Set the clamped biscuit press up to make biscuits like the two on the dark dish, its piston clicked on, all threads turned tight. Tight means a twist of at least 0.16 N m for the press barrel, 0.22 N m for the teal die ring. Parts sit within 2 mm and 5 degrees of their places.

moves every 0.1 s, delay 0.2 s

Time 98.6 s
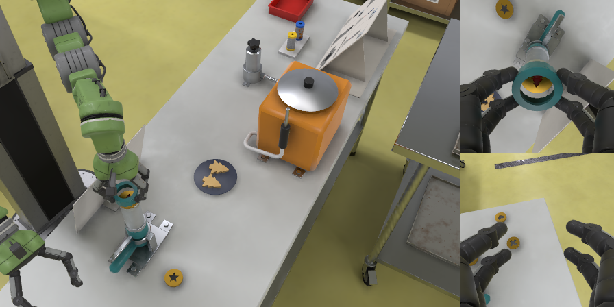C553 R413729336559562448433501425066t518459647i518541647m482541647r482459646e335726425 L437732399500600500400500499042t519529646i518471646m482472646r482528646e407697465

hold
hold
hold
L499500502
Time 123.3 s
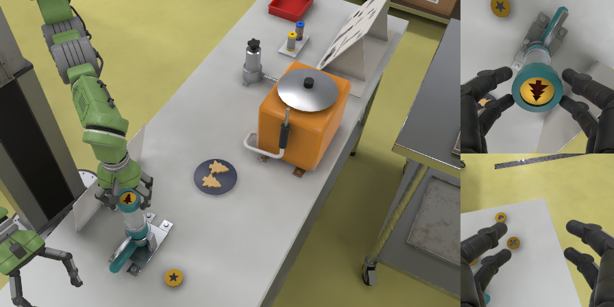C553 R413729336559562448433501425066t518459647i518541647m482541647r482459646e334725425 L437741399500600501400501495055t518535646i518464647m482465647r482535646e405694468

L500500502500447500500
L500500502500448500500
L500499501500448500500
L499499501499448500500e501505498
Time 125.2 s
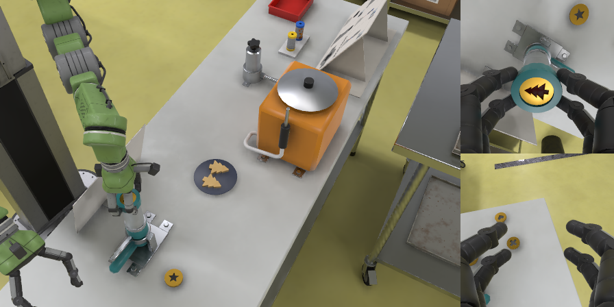C553 R413729337559562448434501425066t518459647i518541647m482541647r482459646e334725425 L438741399501600500498500400040t518528646i518472647m482471646r482529646e406700467

L499499502500507500500
L499499502500520500500
L500499502500530500500
L500499502500534501500
L500499502500530501500
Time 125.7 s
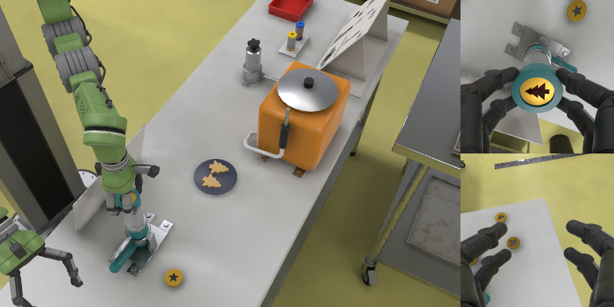C553 R413729336559562448434501425066t518459647i518541647m482541647r482459646e334725425 L438741399501600500479500402040t519528646i518472646m482472646r482528646e405699467

L499499502500523500500
L499499502500519500500
L500499502500517500500
L500499502500517500500
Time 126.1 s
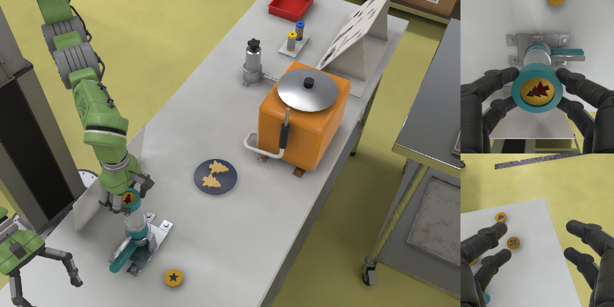C553 R413729336559562448433501425066t518459647i518541647m482541647r482459646e334725425 L437741399501600500442501418040t519528646i518472646m482472646r482528646e405696468

L500499502500518500500
L500499502500498500500m500515496r500483496
hold
hold
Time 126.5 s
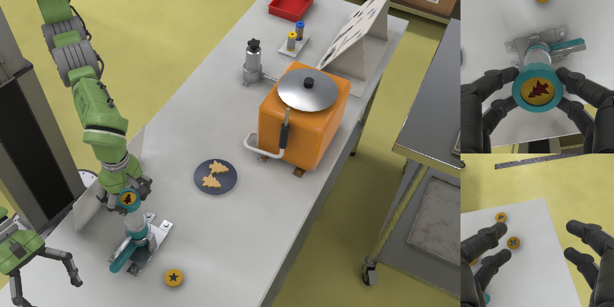C553 R413729336559562448434501425066t518459647i518541647m482541647r482459646e334725425 L438741400501600500427501432039t520527646i518472646m482473646r482529646e405696468

hold
hold
L500499502500507500500
L500499502500514500500
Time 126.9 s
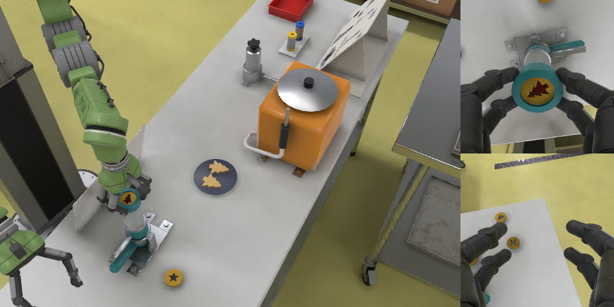C553 R413729336559562448433501425066t518459647i518541647m482541647r482459646e334725425 L437741399501600500432501427040t519528646i518472646m482472646r482528646e405696468

L500499501500516500500
L500499502500500500500
hold
hold
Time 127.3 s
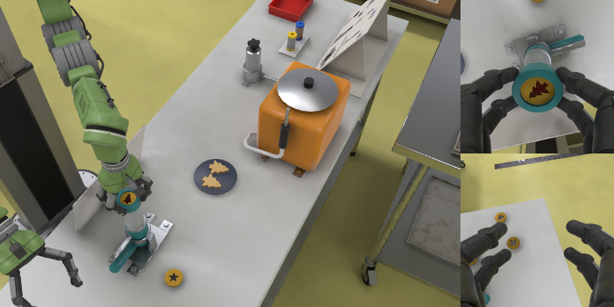C553 R413729337559562448434501425066t518459647i518541647m482541647r482459646e334725425 L437741400500600500422500437039t520527646i518472646m482473646r482529646e405695468

hold
Li501517495m501515495r501484495
Li501516496m501514496r501484496
Lt499495498i501508498m501507498r501492498
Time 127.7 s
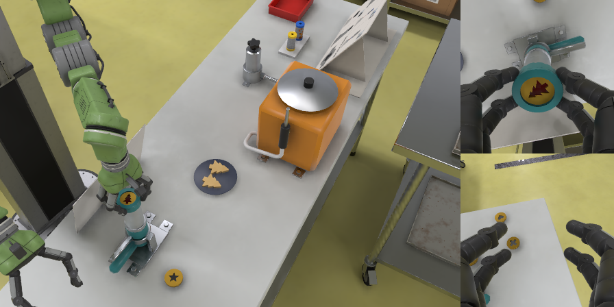C553 R413729336559562448433501425066t518459647i518541647m482541647r482459646e334725425 L438741400501600500426501433042t520529647i518471647m482471647r482530647e405695468

Lt500501500i500500501m500500501r500500501
Li500499500m500499500r500501500
Lt500501500i500498500m500498500r500501500
Lt500502500i500498500m500498500r500502500
Lt500503500i500497500m500497500r500503500
Lt499509500i500492500m500490500r500509500
Lt499514500i500487500m500486500r500514500
Lt499511500m500489500r500510500
hold
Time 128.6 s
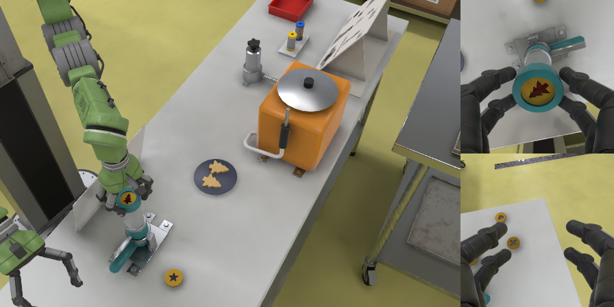C553 R413729336559562448434501425066t518459647i518541647m482541647r482459646e334725425 L438741400501600500426501433055t520536647i518465647m482465647r482536647e405695468

hold
hold
L500494502
L500487502
L501477505497499496500
